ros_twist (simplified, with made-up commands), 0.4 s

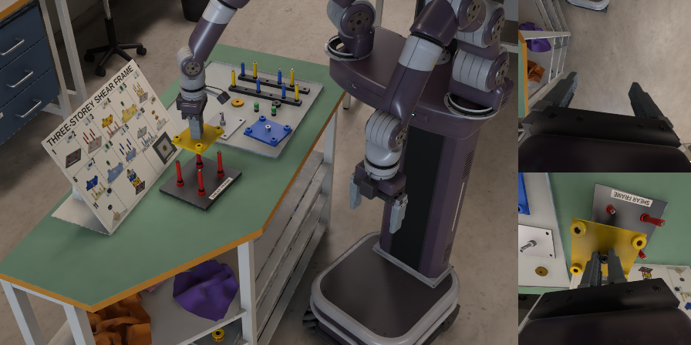R 438 -403 923, 0 0 -100, 82 58 0, 16. L 462 213 1035, 0 0 -100, 0 100 0, 94. Base. Camera 1354 777 2031, -53 -55 -65, -70 71 -2

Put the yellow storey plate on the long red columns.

right_twist: {linear: {x: 0.017, y: 0.021, z: -0.003}, angular: {x: 0.00, y: 0.00, z: 0.00}}
right_gripper: {position: 0.000}
left_twist: {linear: {x: 0.000, y: 0.000, z: 0.000}, angular: {x: 0.00, y: 0.00, z: 0.00}}
left_gripper: {position: 0.094}
cmd_vel: {linear: {x: 0.000, y: 0.000}, angular: {z: 0.000}}
